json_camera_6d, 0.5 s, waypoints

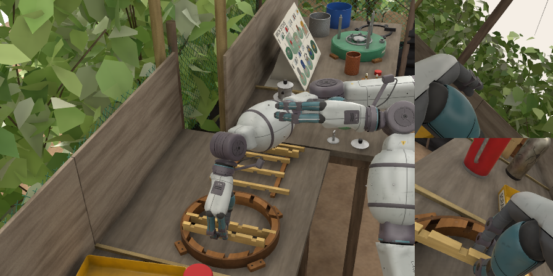R 44 273 1499, 6 85 52, -43 49 -76, 7, tips 21 42 154, 34 68 155, 9 71 154. L 232 -82 1311, -74 -16 66, 68 -17 72, 119, tips 21 13 152, 30 -130 154, 6 -130 154. Camera 1123, -5 -83 -55
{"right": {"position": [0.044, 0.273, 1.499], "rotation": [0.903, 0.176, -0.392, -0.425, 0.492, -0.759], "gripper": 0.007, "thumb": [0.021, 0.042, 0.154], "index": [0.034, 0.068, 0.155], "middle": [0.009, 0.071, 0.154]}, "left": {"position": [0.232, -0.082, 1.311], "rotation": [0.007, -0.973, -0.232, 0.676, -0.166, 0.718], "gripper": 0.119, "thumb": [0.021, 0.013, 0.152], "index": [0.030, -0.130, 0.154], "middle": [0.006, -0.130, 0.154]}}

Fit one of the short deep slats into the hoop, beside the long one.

{"right": {"position": [0.043, 0.280, 1.504], "rotation": [0.903, 0.177, -0.393, -0.427, 0.491, -0.759], "gripper": 0.000, "thumb": [0.024, 0.059, 0.149], "index": [0.032, 0.059, 0.152], "middle": [0.008, 0.065, 0.152]}, "left": {"position": [0.232, -0.083, 1.312], "rotation": [0.007, -0.973, -0.232, 0.676, -0.166, 0.718], "gripper": 0.119, "thumb": [0.021, 0.013, 0.152], "index": [0.030, -0.130, 0.154], "middle": [0.006, -0.130, 0.154]}}
